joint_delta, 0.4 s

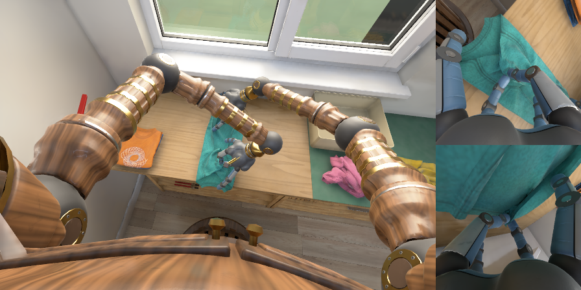R joints 22 58 -94 64 100 -47 -62, 743 108 875, 0 67 -74, 1 74 67, 0, tips 0 -8 178, 116 0 177, 0 10 181, -116 0 177. L joints 5 74 -121 100 74 -97 14, 450 37 883, 0 56 -83, 1 83 56, 0, tips 0 10 177, 116 0 177, 0 -9 174, -115 0 177. Torso joints 485. Base. Camera 103 9 1710, 46 7 -88, 15 -99 0

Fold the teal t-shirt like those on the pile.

R499501501501499500503518t500485501i524500486m500513498r476500486 L500506495503504506501519t500513502i524500485m500485504r475500485 T501 B500500500
